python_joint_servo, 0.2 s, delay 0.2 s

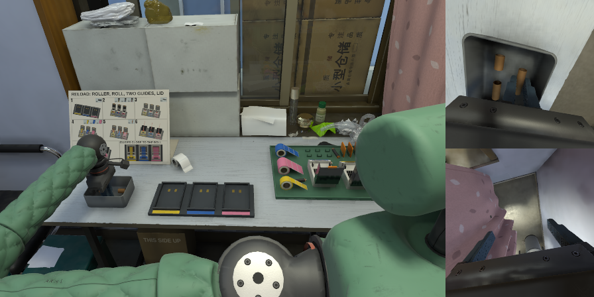R joints -30 128 28 93 122 -82 20, 755 -518 278, 0 0 -100, 0 -100 0, 110. L joints 117 100 -116 109 86 -92 -81, 526 738 20, 1 0 -100, -100 0 -1, 15. Torso joints 459. Base. Camera -219 263 726, 83 8 -56, 6 -100 -4
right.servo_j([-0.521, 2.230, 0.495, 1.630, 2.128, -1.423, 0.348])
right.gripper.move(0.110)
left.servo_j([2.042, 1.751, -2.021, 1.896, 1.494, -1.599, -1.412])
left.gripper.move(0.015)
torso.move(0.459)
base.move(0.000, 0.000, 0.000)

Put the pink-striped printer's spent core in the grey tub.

left.servo_j([2.041, 1.751, -2.021, 1.896, 1.495, -1.599, -1.413])
left.gripper.move(0.028)
